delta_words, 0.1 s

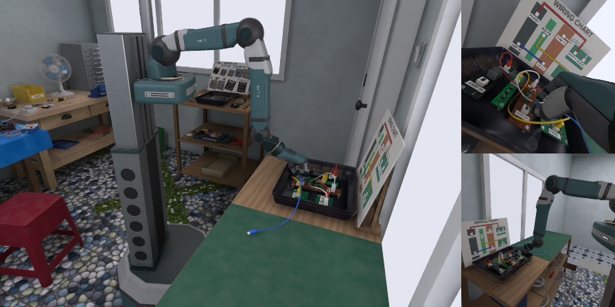R 291 521 921, 31 95 -1, 85 -28 -45, 0, tips 15 40 123, 16 56 125, 6 44 68. Base. Camera 1358, 1 42 91, 100 -2 0

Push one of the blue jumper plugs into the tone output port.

R up 1 ccw 1 tipleft 4t500503499i501498499m500500499
